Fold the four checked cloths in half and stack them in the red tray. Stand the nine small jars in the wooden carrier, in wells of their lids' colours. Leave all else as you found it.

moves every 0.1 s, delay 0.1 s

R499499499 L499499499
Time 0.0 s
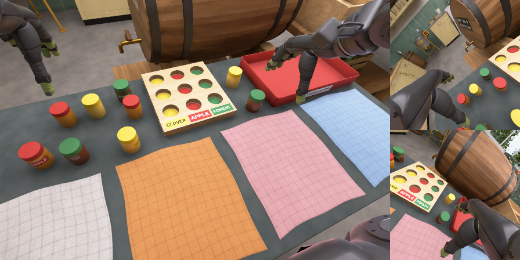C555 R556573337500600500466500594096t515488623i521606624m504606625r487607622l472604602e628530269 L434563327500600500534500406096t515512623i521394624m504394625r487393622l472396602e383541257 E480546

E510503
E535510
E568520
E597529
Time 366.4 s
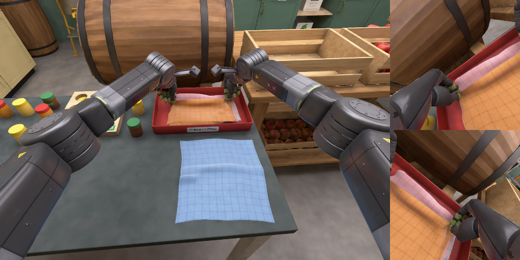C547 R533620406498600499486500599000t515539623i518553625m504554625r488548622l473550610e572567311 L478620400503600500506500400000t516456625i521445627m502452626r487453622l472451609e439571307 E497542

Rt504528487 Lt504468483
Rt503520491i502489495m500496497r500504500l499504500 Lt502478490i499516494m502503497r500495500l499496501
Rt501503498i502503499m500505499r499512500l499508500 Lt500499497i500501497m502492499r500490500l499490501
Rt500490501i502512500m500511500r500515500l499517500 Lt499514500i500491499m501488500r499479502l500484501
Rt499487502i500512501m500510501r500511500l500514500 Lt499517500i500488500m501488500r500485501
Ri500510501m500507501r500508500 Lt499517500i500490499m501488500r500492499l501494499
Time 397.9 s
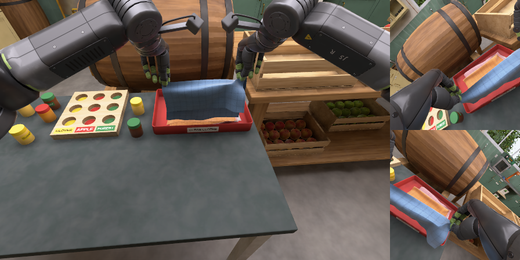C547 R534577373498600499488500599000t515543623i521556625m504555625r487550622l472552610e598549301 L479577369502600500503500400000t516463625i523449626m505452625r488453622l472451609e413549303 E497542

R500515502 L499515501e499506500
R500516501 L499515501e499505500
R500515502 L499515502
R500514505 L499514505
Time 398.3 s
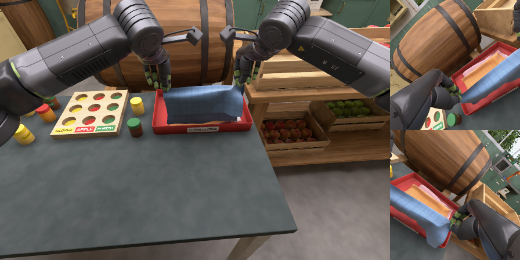C547 R534583375498600500488500599000t515543623i521556625m504555625r487550622l472552610e598552302 L478583370502600500503500400000t516463625i523449626m505452625r488453622l472451609e413552303 E497542

R500512509 L499513508
R499509512 L499510511
R499508513500499500500 L499508512
R499507514 L499506513
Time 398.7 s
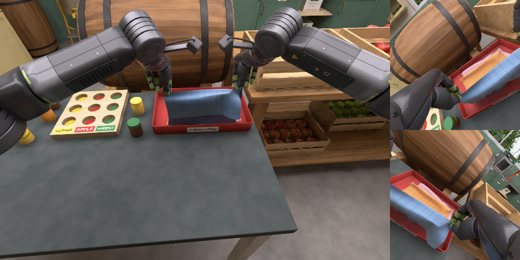C547 R534588378498600499488500599000t515543623i521556625m504555625r487550622l472552610e597555303 L478588374502600500503500400000t516463625i523449626m505452625r488453622l472451609e414555303 E497542

R499507513 L499506514
R499508513 L498507513
R500508513 L499507513
R500507511 L499506511
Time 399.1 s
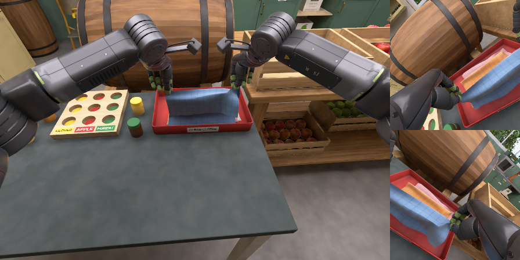C547 R534593385497600499487501599000t515543623i521556625m504555625r487550622l472552610e592556305 L478592380502600500503500400000t516463625i523449626m505452625r488453622l472451609e418557304 E497542

R500506510 L499506510
R500506508 L499505507
R499505506 L499504506
R499503504 L499503505
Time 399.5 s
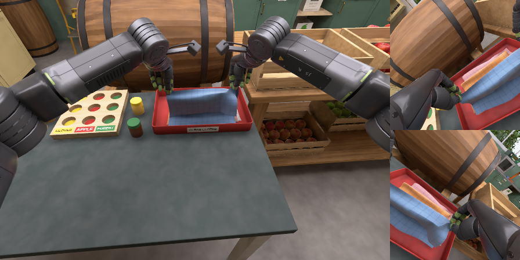C547 R534595389497600499488501599000t515543623i521556625m504555625r487550622l472552610e590557306 L478595384502600500503500400000t516463625i523449626m505452625r488453622l472451609e420557305 E497542

R500501502 L499502503500499500500
R500500501 L499500501
hold
hold
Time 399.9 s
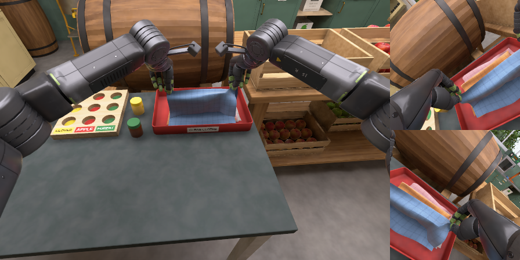C547 R534597390497600499488500599000t515543623i521556625m504555625r487550622l472552610e589558306 L478596386502600500504500400000t516463625i523449626m505452625r488453622l472451609e422558305 E497542

hold
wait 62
R500499498500499500500 L499498497
R499498497 L499497494501499500500
R499498496500498500500 L499496491501498500500
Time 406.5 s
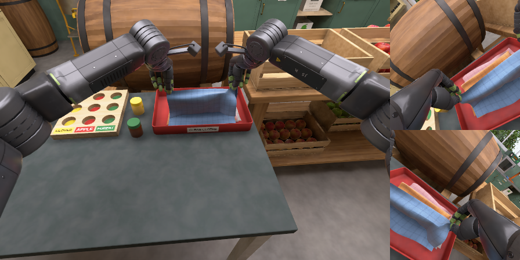C547 R534597390497600499487500599000t515543623i521556625m504555625r487550622l472552610e589558306 L478596386502600500504500400000t516463625i523449626m505452625r488453622l472451609e421558305 E497542

R499498494500498500500 L500496489500497500500
R500499493500498500500 L500496489
R500501492500498500500 L500496489500498500500e496496499
R499501492 L500497489
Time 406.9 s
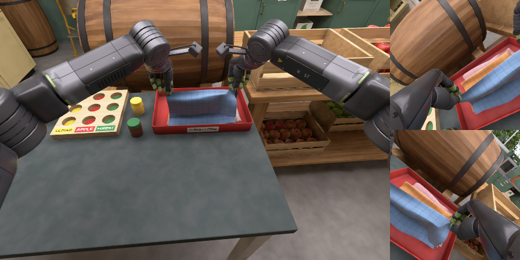C547 R533597388497600499484500599000t515543623i521556625m504555625r487550622l472552610e591558305 L478595382502600500507500400000t516463625i523449626m505452625r488453622l472451609e419557305 E497542

R498502492 L499498488
R499503493 L499500488
R499505494 L499500488
R499506495500499500500 L500502489
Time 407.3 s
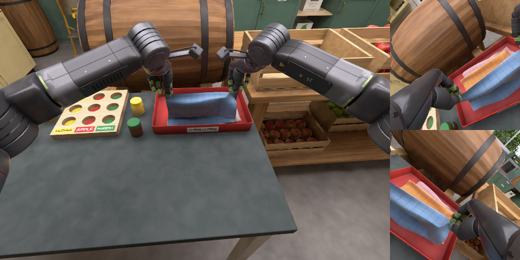C547 R533598386497600499483500599000t515543623i521556625m504555625r487550622l472552610e593559305 L478594377502600501508500400000t516463625i523449626m505452625r488453622l472451609e416557304 E497542

R499506496 L500504490
R500506498 L500505493
R500505499 L499505495
R500504499 L499505497
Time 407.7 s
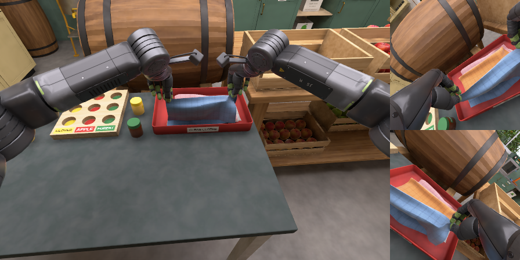C547 R533601385497600499482500598000t515543623i521556625m504555625r487550622l472552610e593561304 L478596374502600501508500400000t516463625i523449626m505452625r488453622l472451609e415559303 E497542

R500503499 L499505498
R500502499 L499504499
R500501499 L499502499
L499501499
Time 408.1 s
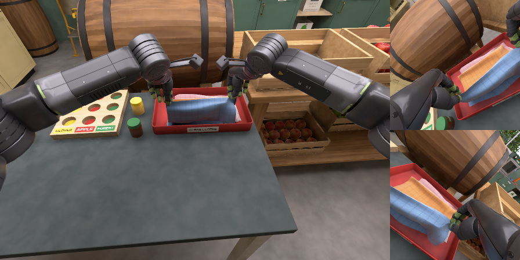C547 R533603385497600499482500598000t515543623i521556625m504555625r487550622l472552610e593561304 L478599374502600500508500400000t516463625i523449626m505452625r488453622l472451609e414560303 E497542

hold
hold
hold
hold
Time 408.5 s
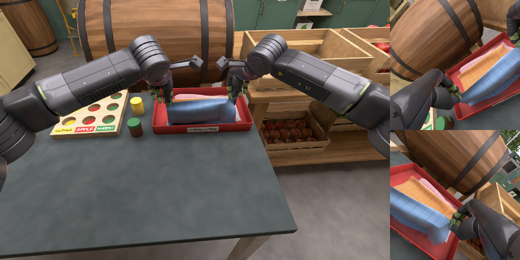C547 R533603385497600499483500598000t515543623i521556625m504555625r487550622l472552610e593561304 L478599374502600500508500400000t516463625i523449626m505452625r488453622l472451609e414560303 E497542

hold
hold
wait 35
R500500501 L499499502
R500501503 L499499505
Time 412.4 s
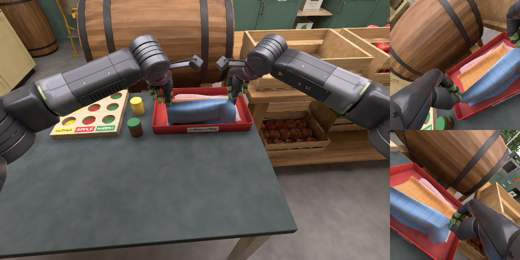C547 R533603385497600499483500598000t515543623i521556625m504555625r487550622l472552610e593561304 L478599374502600500508500400000t516463625i523449626m505452625r488453622l472451609e414560303 E497542

R500503505 L499500509
R500503506501501500500 L499501511
R501504507 L499502513
R501504507 L499502513
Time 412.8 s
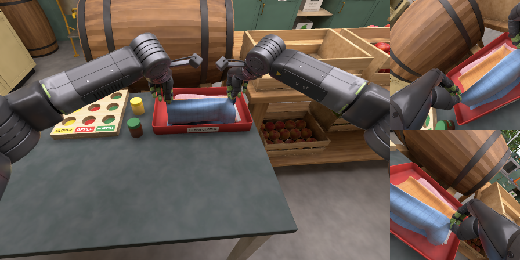C547 R533604387497600500483500599000t515543623i521556625m504555625r487550622l472552610e592562305 L478600378502600500508500400000t516463625i523449626m505452625r488453622l472451609e417560304 E497542

R501505507500501500500 L499503512500501500500
R500505507 L499505511
R500505507500502499500 L499506511
R500505507 L499507511501501500500
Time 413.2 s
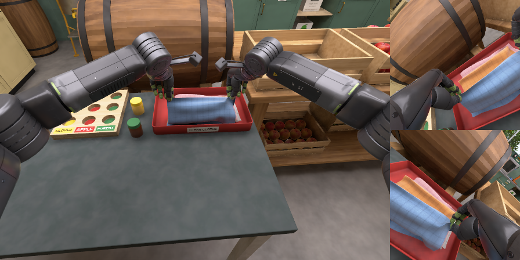C547 R533607390497600499484500599000t515543623i521556625m504555625r487550622l472552610e590563306 L478601383502600500507500400000t516463625i523449626m505452625r488453622l472451609e420561305 E497542

R500505507 L499508510501502500500
R500505506500501500500 L499509509
R500505506500502500500 L498509509500502500500
R500505506 L499509509
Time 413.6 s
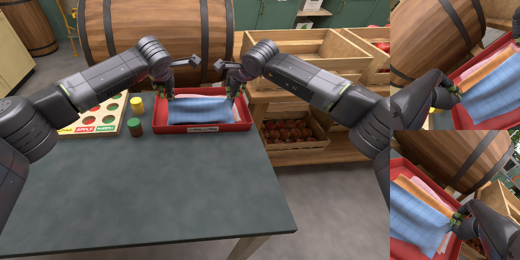C547 R533609394498600499486501599000t515543623i521556625m504555625r487550622l472552610e586564307 L478605388502600500505500400000t516463625i523449626m505452625r488453622l472451609e424563305 E497542

R500506506501501500500 L499508510
R500506506501501500500 L499508510501501500500e509501502
R500506506 L499508509
R500505506500501500500 L499509509500501500500
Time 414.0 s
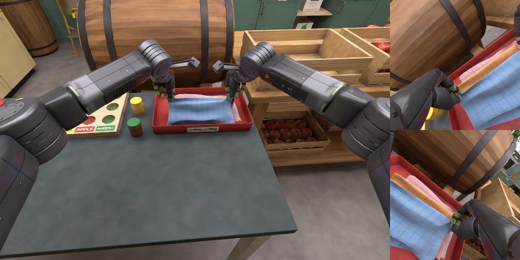C547 R533612396497600500488500599000t515543623i521556625m504555625r487550622l472552610e584565308 L478609392502600500504500400000t516463625i523449626m505452625r488453622l472451609e426564306 E497542

R500505506 L499509509
R500505506 L499509509
R500505506 L499508507
R499504505 L499507506
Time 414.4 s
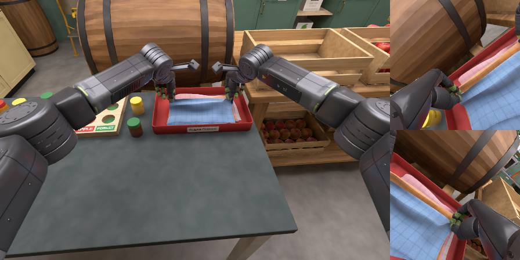C547 R534615399497600499489500599000t515543623i521556625m504555625r487550622l472552610e581566309 L478613396502600500503499400000t516463625i523449626m505452625r488453622l472451609e431565307 E497542

R499503504 L499505505
R500502503 L499504504
R500501502 L500503503
L500502502
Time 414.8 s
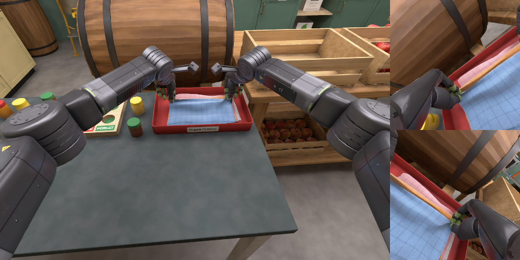C547 R533617401497600499489500599000t515543623i521556625m504555625r487550622l472552610e579566309 L478616399502600500503500400000t516463625i523449626m505452625r488453622l472451609e434566307 E497542

hold
R500499499 L499499499
hold
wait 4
R500498498
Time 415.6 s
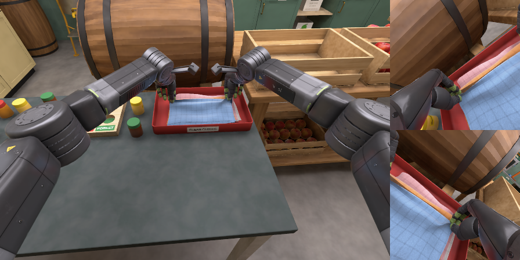C547 R533617402497600499489500599000t515543623i521556625m504555625r487550622l472552610e578566310 L478617400502600500503500400000t516463625i523449626m505452625r488453622l472451609e436566307 E497542

hold
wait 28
R500500500 L499500499
R500501501 L499501500
R500502502 L499503500
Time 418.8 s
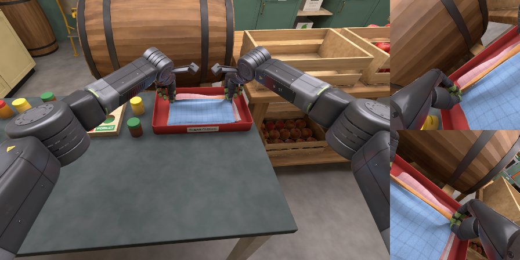C547 R533617402497600500489500599000t515543623i521556625m504555625r487550622l472552610e578566310 L478617400502600500503500400000t516463625i523449626m505452625r488453622l472451609e436566307 E497542

R500503502 L499504501
R500504502 L499505501
R500505502 L499505501
R499504502 L499505501
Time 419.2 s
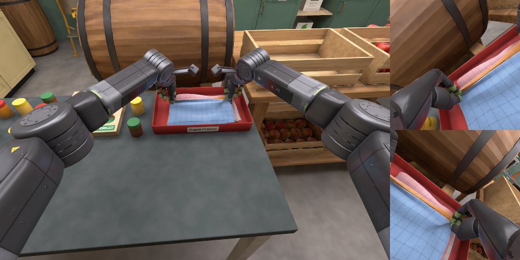C547 R534619403497600499489500599000t515543623i521556625m504555625r487550622l472552610e576567310 L478619401502600500503500400000t516463625i523449626m505452625r488453622l472451609e437567307 E497542

R500503502 L499505501
R500502502 L499505500
hold
L499500499
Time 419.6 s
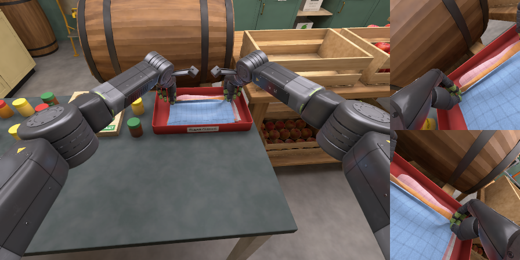C547 R534621405497600499489500599000t515543623i521556625m504555625r487550622l472552610e574568310 L478621402503600500503500400000t516463625i523449626m505452625r488453622l472451609e440568307 E497542

hold
hold
R500499499
hold
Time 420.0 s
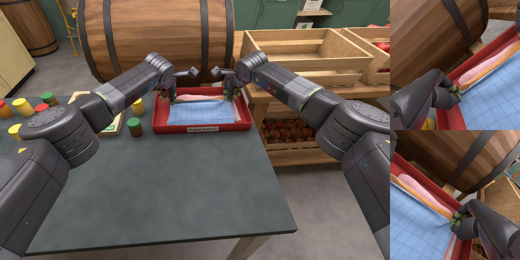C547 R533621405497600500489500599000t515543623i521556625m504555625r487550622l472552610e574568310 L478621402502600500503500400000t516463625i523449626m505452625r488453622l472451609e440568307 E497542

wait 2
Rt503524489i499485494m500493497r500501500l500501500 Lt503467485i496517492m499506496r500499500l500499500
Rt502509495i500494497m500500498r500507500l500505500 Lt501483493i498505497m499497498r499493500l499493501
Rt500493501i500505500m500507500r500514501l500513500 Lt499501498i499490501m499487500r500486500l501488500
Rt500486501i500509500m500509500r501510500l500511500 Lt498509499i498487500m500486500r500484500l500484500
Rt500485502i500510501m500509501r500508499l501506499 Lt498512500i498486499m500487500l500489500
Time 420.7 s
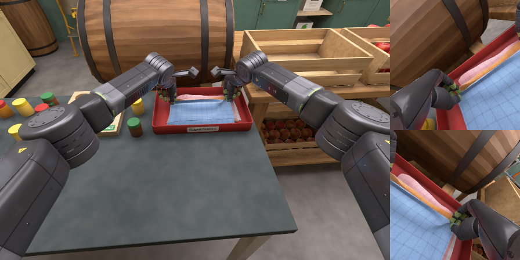C547 R534621405497600499489500599003t515540623i521558625m504559624r487560622l472560610e574568310 L478621402502600500503500400003t516461623i522444626m504443625r487443622l472442610e440568307 E497542

Rt500490502i500506501m500504501r500504499l500505500 Lt499509501i499493499m500494500l500493500
Rt500497501i500501500l500504500 Lt500503501r500498500
Li500501500m500501500
hold
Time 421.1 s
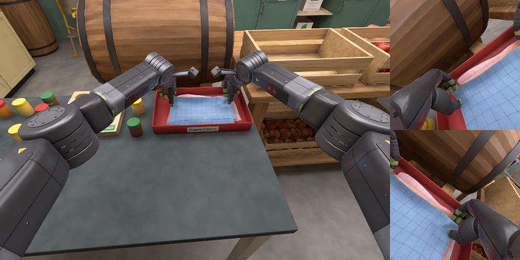C547 R534621405497600499489500599022t515528625i521566626m504565626r487565621l472566609e574568310 L478621402502600500503500400023t515472624i521434625m504434625r488435622l472433610e439568307 E497542

R499498499
R499497499
L499497498
R499497498
R499497498 L499496499
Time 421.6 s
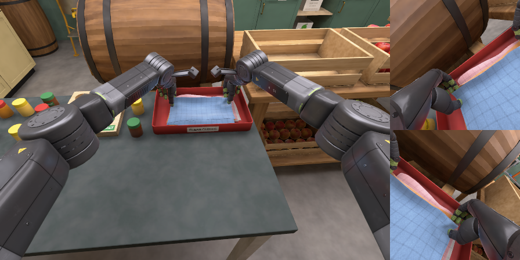C547 R534620405497600499489500599021t515528625i521565625m504565626r487565621l472567609e574568310 L478621401502600500503500400022t515472625i521435625m504435625r488435622l472433609e439568307 E497542

R500495498 L500495499
R500494498 L500494498
R500492499 L500492498
R499489499 L499489498
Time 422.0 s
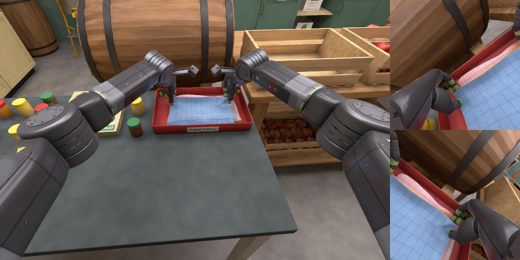C547 R534619405497600499489500599021t515528625i521565625m504565626r487565621l472567609e574567310 L478619401502600500503500400022t515472625i521435625m504435625r488435622l472433609e439567307 E497542

R499486498 L500487498
R500485497 L499485497
R500484496 L499484495
R500484494 L499484494
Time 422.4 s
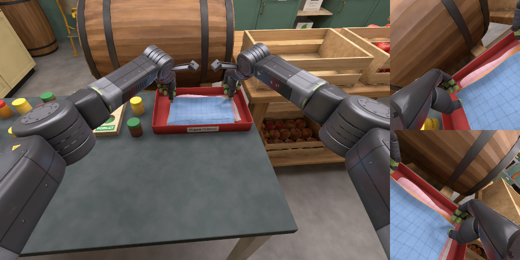C547 R533615404497600500489500599021t515528625i521565625m504565626r487565621l472567609e575565310 L478615401502600500503500400022t515472625i521435625m504435625r488435622l472433609e438565307 E497542

R500485492 L499485493
R500486492 L500486492
R500489493 L500489492
hold
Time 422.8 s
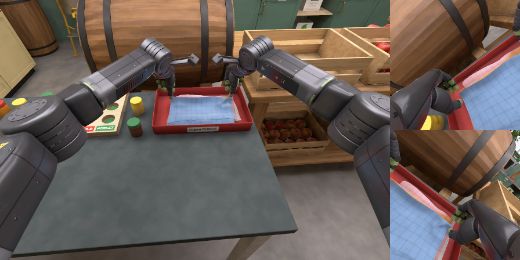C547 R534609402497600500489500599021t515528625i521565625m504565626r487565621l472567609e578563310 L478610399502600500503500400022t515472625i521435625m504435625r488435622l472433609e434563307 E497542

hold
hold
hold
hold
